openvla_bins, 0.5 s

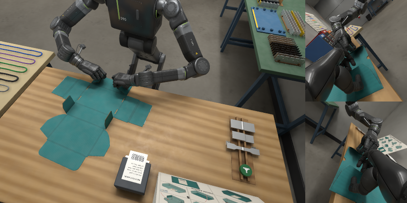R -303 -133 966, 29 65 71, 89 9 -45, 17, tips 17 24 109, 17 68 108, 6 44 74, -10 40 66, -22 39 60. L -190 -93 946, -38 42 82, 85 51 13, 16, tips 18 -25 108, 17 -68 108, 6 -44 74, -10 -41 66, -21 -39 60. Base. Camera 762, 5 -57 -82

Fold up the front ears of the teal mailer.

136 137 137 125 136 122 38 128 130 126 128 128 128 128 128 128 128 128 128 128 128 128 120 131 140 131 120 134 40 128 127 127 128 128 128 128 128 128 128 128 128 128 128 128 128 128 128
